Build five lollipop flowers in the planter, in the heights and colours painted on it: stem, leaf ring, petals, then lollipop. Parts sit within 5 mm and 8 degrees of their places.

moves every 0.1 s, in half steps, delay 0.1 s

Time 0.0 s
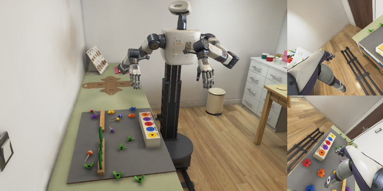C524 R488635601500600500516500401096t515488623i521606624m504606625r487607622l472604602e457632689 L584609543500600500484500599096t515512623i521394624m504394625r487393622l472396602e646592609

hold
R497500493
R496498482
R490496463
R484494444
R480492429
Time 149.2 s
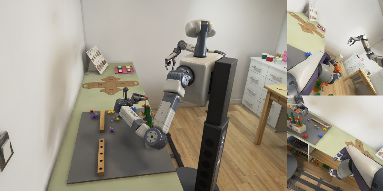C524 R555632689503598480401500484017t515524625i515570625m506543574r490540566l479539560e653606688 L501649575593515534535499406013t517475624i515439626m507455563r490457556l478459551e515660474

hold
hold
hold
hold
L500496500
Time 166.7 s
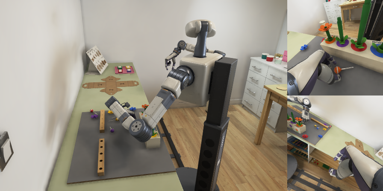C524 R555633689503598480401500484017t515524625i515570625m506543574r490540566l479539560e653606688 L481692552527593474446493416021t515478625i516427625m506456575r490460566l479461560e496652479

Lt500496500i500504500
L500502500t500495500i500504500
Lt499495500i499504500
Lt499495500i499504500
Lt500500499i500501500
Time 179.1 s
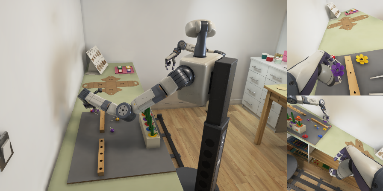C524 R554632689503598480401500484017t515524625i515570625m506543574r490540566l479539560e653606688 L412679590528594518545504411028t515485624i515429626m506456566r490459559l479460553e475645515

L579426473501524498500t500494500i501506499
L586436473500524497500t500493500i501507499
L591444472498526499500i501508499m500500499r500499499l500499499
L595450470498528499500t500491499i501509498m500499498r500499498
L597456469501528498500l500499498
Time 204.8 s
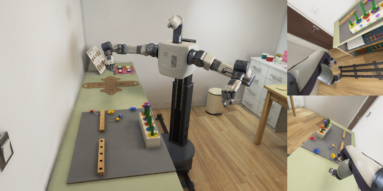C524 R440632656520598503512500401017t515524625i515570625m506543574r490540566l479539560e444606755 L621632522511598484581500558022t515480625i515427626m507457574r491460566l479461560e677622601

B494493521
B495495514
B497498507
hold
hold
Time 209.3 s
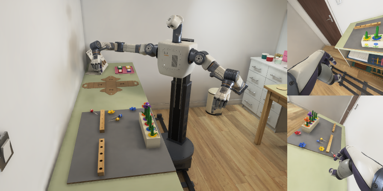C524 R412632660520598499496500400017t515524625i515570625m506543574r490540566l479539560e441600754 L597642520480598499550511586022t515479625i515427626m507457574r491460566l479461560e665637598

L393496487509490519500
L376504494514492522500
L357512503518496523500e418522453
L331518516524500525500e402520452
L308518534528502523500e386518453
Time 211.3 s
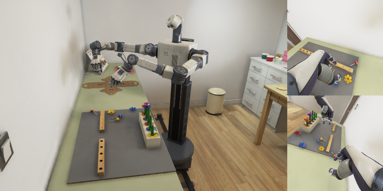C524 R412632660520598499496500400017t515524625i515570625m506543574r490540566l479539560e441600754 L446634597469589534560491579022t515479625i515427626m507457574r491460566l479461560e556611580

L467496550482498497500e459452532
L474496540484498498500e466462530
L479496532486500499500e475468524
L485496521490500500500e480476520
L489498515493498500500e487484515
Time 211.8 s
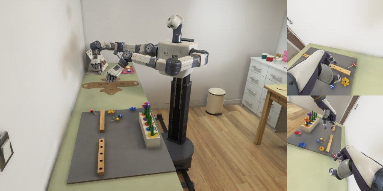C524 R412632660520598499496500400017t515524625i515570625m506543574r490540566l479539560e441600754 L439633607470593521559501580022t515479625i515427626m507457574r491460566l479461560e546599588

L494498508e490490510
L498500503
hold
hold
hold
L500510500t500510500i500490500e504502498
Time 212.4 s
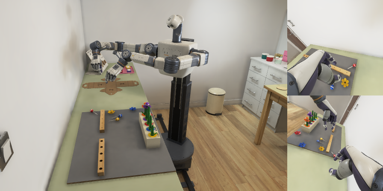C524 R412632660520598499496500400017t515524625i515570625m506543574r490540566l479539560e441600754 L437632609470594518559503581022t515479625i515427626m507457574r491460566l479461560e544597591

L500524500500500503500t500513500i500487500e504506495
L501548498504500505500e510522490
L501566498505500506500e514536488
L504580498507500507500e514546488
L503584500507500510500
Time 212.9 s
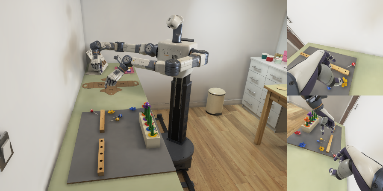C524 R412632660520598499496500400017t515524625i515570625m506543574r490540566l479539560e441600754 L437643609467592520559503581041t515492625i515415626m507457574r491460566l479461560e546601589

L503588500507500510500
L502588497507500510500
L501590498507500510500
L501588498507500510500e518558503
L501588498507500510500e517560507
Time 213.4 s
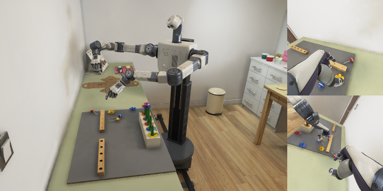C524 R412632660520598499496500400017t515524625i515570625m506543574r490540566l479539560e441601754 L437666609459587526558503581041t515492625i515415626m507457574r491460566l479461560e550617588

L501584498507500510500e519566511
L503582500506500509500e517564514
L503570500504500508500e514550515
L501554498504500505500
L500536500
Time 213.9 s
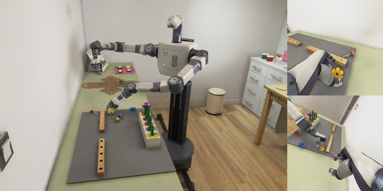C524 R412632660520598499496500400017t515524625i515570625m506543574r490540566l479539560e441601754 L438686609452582531558503581041t515492625i515415626m507457574r491460566l479461560e554632591

L499520502
L500510500
L500504500
hold
L500500500
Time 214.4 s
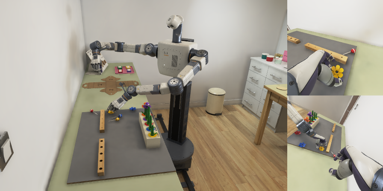C524 R412632660520598499496500400017t515524625i515570625m506543574r490540566l479539560e441600754 L437690609452582532559503581041t515492625i515415626m507457574r491460566l479461560e554635592

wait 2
L500510500t500495500i500504500
L500522500502500501500
L499526502i500504500e504526515
L500522500t500497500i500504500e504528515
L500514500t500497500i500505500
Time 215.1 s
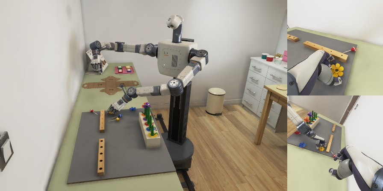C524 R412632660520598499496500400017t515524625i515570625m506543574r490540566l479539560e441600754 L437694609452581532559503581035t515488625i515419626m507457574r491460566l479461560e554638594

L501508498i500505500
Lt500496500i500505500
Li499506500
Lt499495500i500506500
Lt499500500i500502500
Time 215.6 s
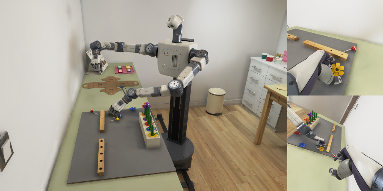C524 R412632660520598499496500400017t515524625i515570625m506543574r490540566l479539560e441600754 L438695609451581532559503581029t516485625i515426626m507457574r491460566l479461560e555640595

Lt499495499i501505499r499500499l500500499
Lt499491498i501508498m500500497r500500497l500500497
Lr500500497l501500497
L500498500t499490499i500508499m500500497r500500497
L500494500m500500497r500500497l501499498
L498480499m500500497r500500497l500500498
L500464497500498500500t500493499m500500497r500500497l500500498
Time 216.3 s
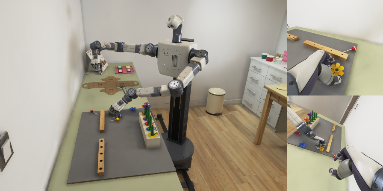C524 R412632660520598499496500400017t515524625i515570625m506543574r490540566l479539560e441600754 L438695609452581532558503581026t515484624i515427626m507457569r490460562l479460556e555640595

L507444490t501496500i501505499m500500497l500500498
L514428478500496500500m500499498r500499499l500499499
L521422461500496500500m500499500e523458455
L528422444500494500500t500494499e529454449
L535428427500494500500e539456446
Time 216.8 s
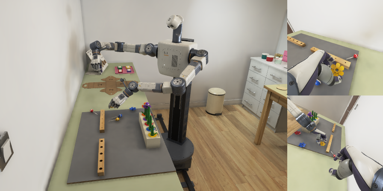C524 R412632660520598499496500400017t515524625i515570625m506543574r490540566l479539560e441600754 L441678603450581530556503583028t516485625i515428625m507456567r490459560l479460554e558634588

L538438416501494498500e545464451
L540448410501494498500e547464455
L539456408500494500500t500494500i500506499l500500501e549468459
L540460403500494500500t501493500i501507499e548472463
L541466402500494500500t500492500i501508499m500500499r499499499l500500499e549470466
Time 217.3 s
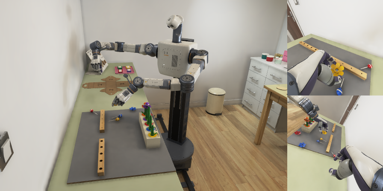C524 R412632660520598499496500400017t515524625i515570625m506543574r490540566l479539560e441600754 L450665583449581528551503586028t516484624i515427625m507456567r490459560l479460554e569624576

L544472401500494500500t500493499i501507499
L546474402500494500500t500495499i500505499l500500499
L549478405500494500500m500501501r500500501l501500501
L552480404500494500500i501505499
L555484404500492500500e547482482
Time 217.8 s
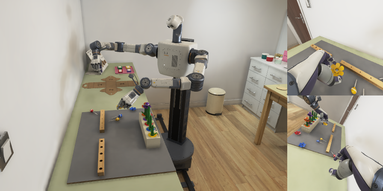C524 R412632660520598499496500400017t515524625i515570625m506543574r490540566l479539560e441600754 L463657555448581525546503589027t515485624i514428625m507456567r490458559l479460554e582618569

L558486406500492500500e546480484
L563488410500494500500e548482485
L568490413498494499500t501493499i501506499e551486487
L574494418498494499500t501492499i501507499m500499499r500500499l500500499e554492490
L578498423500494500500t501491499i501508499m500499498r500499498e557494492
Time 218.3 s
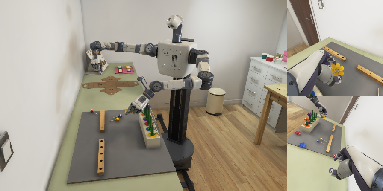C524 R412632660520598499496500400017t515524625i515570625m506543574r490540566l479539560e441600754 L479654532447582521541503591027t516484624i515428625m507456567r490458560l479460554e595614565

L583500429500494500500l500499498e562496496
L590502437500494500500m500500498r500499498e568496497
L596506446500494500500i500509498e572498500
L596512459500494500500t500494500i500506499e574502504
L581514470500496500500t500495500i500505499m500500501r500501501l500501501e563502506
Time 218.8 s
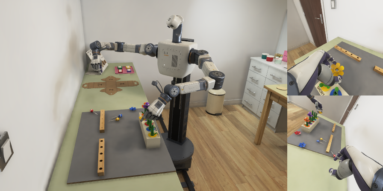C524 R412632660520598499496500400017t515524625i515570625m506543574r490540566l479539560e441600754 L502654515445582518536503593027t516484624i515428625m507456565r490457557l478459552e611613564

L556516484500498500500m500500502r500501502
L529516494m500500503l501501502
L511512498
L503508500
L503508500
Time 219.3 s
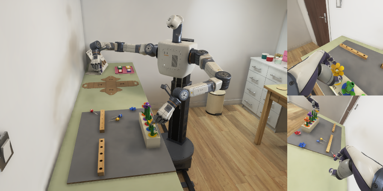C524 R412632660520598499496500400017t515524625i515570625m506543574r490540566l479539560e441600754 L513658512445582518534503594028t516485625i515428625m507456567r490458559l479460554e621614565

L502508501
L500508500
hold
hold
hold
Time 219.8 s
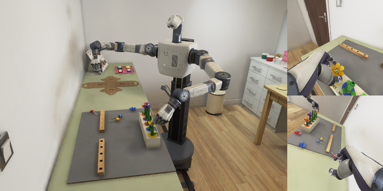C524 R412632660520598499496500400017t515524625i515570625m506543574r490540566l479539560e441600754 L513659512445582518534503594028t516485625i515428625m507456567r490458560l479460554e621614565

L500502500
L502504501503500500500
L502508501503502500500
L500510500
L500512500
L500512500
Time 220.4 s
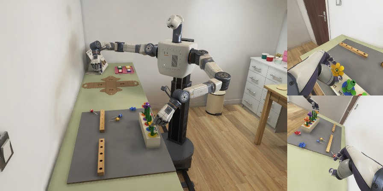C524 R412632660520598499496500400017t515524625i515570625m506543574r490540566l479539560e441600754 L513661512445582519535502594028t516485625i515428625m507456567r490458560l479460554e621615565

L500512500
L499512502
L499510502
hold
hold
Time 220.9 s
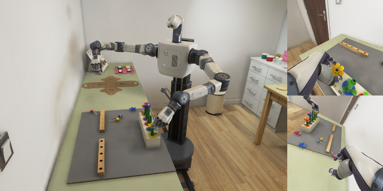C524 R412632660520598499496500400017t515524625i515570625m506543574r490540566l479539560e441600754 L513664512445582519535502594028t516485625i515428625m507456567r490458560l479460554e621616565

hold
hold
Lt500497500i500503500r500500501
L500498500t500499500i500501500r500500501
L500494500t500502500i500498500r500500499
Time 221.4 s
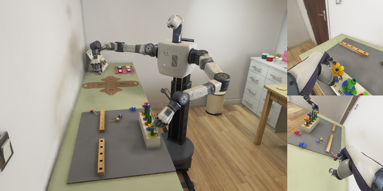C524 R412632660520598499496500400017t515524625i515570625m506543574r490540566l479539560e441600754 L513664512445582519535502594028t516485625i515428625m507456567r490458560l479460554e621616565

L501492498t500504500i500496500r500500499
L500490500t500506500i500492500m500500501r500500501l500500501
L500488500t500503500m500501504l500500502
L498486499t500499500m500501505r500500503l500500503
L496486499i501499500m500500504r500500503
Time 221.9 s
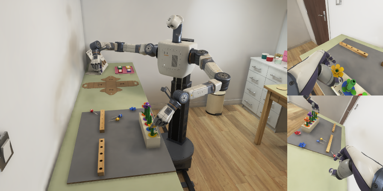C524 R412632660520598499496500400017t515524625i515570625m506543574r490540566l479539560e441600754 L513662512445582519535502594037t516490625i514419626m507456570r490458561l479460556e621616565

L487486501m499500503
L474484501500496500500t499499500r500500502l500500502
L447484506501492498500
L421484514501490498500e431492493
L404488527500488500500r500501501l500501501e422494496
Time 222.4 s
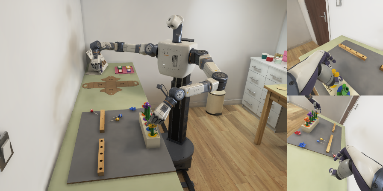C524 R412632660520598499496500400017t515524625i515570625m506543574r490540566l479539560e441600754 L505658513445582518532501595034t515487625i515419626m506457574r490459564l478460559e616615564

L404492541500486500500e421498500
L410498556500484500500r500501501
L419500565500484500500
L428506576500484500500
L433508583500484500500e441512514
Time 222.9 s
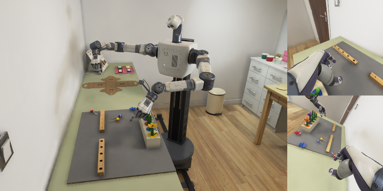C524 R412632660520598499496500400017t515524625i515570625m506543574r490540566l479539560e441600754 L482657525443582511519501598034t515487625i515419626m506457574r490460566l478461560e597615565

L441512588500484500500e442512515
L447516590500484500500e442518520
L454522595500484500500e439520523
L455524596500484500500
L461528595501484498500
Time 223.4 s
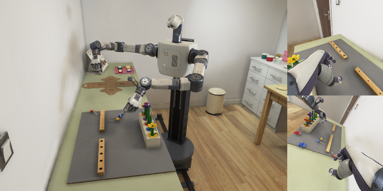C524 R412632660520598499496500400017t515524625i515570625m506543574r490540566l479539560e441600754 L468660548442582502505501600034t515487625i515419626m506457574r490460566l478461560e582619569

L461534595501484498500
L463538592500484500500e435526542
L465548590500484500500e436528548
L467558580500486500500e440532553
L470568569501488498500e447538556
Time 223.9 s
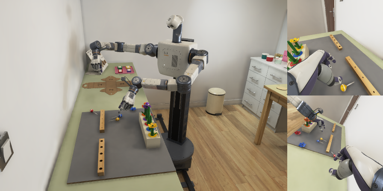C524 R412632660520598499496500400017t515524625i515570625m506543574r490540566l479539560e441600754 L458671572443582494490501600034t515487625i515419626m506457574r490460566l478461560e565627579

L476570547500488500500e458536551
L486564527500490500500e471530541
L492548511
L496534505
L500520500
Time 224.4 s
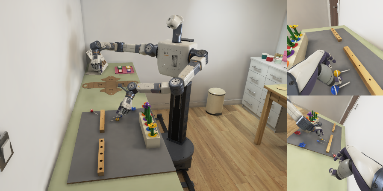C524 R412632660520598499496500400017t515524625i515570625m506543574r490540566l479539560e441600754 L453686581444582490483500598034t515487625i515419626m506457574r490460566l478461560e556635591

L501510498500498500500
hold
hold
hold
L502506501506500502500t500495500i500505500
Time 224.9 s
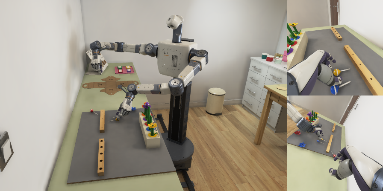C524 R412632660520598499496500400017t515524625i515570625m506543574r490540566l479539560e441600754 L453688581444582489482500598034t515487625i515419626m506457574r490460566l478461560e555636592

L503512500510498503500
L501518498i500505500
L501518498t500496500i500505500
L500522500t500496500i500506500
L500522500t500496500i500506500
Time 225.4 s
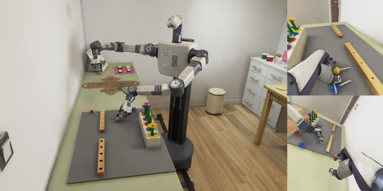C524 R412632660520598499496500400017t515524625i515570625m506543574r490540566l479539560e441600754 L454692581443582493481496598025t515482625i516426626m506457574r490460566l478461560e556638592

L499518502t500495500i499506500
L500510500t500495500i499506500
Lt500495500i500506500
Lt500494500i501507500
Lt500494500i501507500
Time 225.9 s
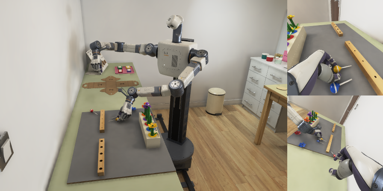C524 R412632660520598499496500400017t515524625i515570625m506543574r490540566l479539560e441600754 L453695581443582493481496598014t515475625i515435626m506457574r490460566l478461560e556640594

Lt500498499i500503499
Lt500494498i500507497m500500499r500500499l501500499
Lt501491497i501509496m500500497r500500497l501500497
Li501508498
L500496500t501490498m500500497r500500497l501500497
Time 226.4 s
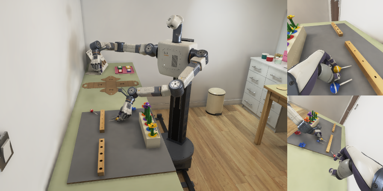C524 R412632660520598499496500400017t515524625i515570625m506543574r490540566l479539560e441600754 L453695581443582492481496598012t515474624i515437625m506456572r490460564l479461558e556640594

L500492500t501491498m500500497r500500497l501500497
L500478500501504498500i501509498m500500497
L498462499502510494500m500500497r500500497l500500498e502474480
L500442497501518488500e502458470
L498424496501526481500m500500497r499499498l500499498e503448465
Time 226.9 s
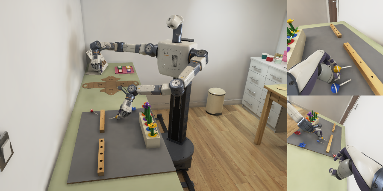C524 R412632660520598499496500400017t515524625i515570625m506543574r490540566l479539560e441600754 L453690581444583495484495599011t515473624i515437626m506456568r491460560l479461554e556637592

L498406496502534477500e502436462
L497390493500540473500m500500497r500499498e501426464
L500384493497544470500e498416469
L504384488495548469500m500499498r500499499l500499499e500414473
L511386481491550469500e502418477
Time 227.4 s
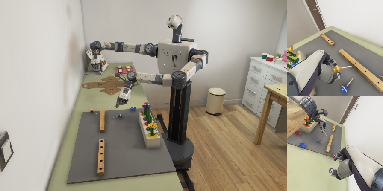C524 R412632660520598499496500400017t515524625i515570625m506543574r490540566l479539560e441600754 L454663580466594510518496598011t515473624i515437626m506456564r490459557l479460552e557620583

L518392471489550467500e507418480
L528402461485550469500
L540412448482552470500
L550432440480552473500
L559446432477552474500
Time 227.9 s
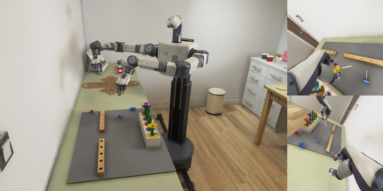C524 R412632660520598499496500400017t515524625i515570625m506543574r490540566l479539560e441600754 L462638570497600506558497581012t515473624i515437626m506455563r490458557l478459552e560600577

L564460425475552477500
L567470425474552479500e565476468
L571478423471552482500e573482467
L571486423469552485500e582488468
L573492422468552487500
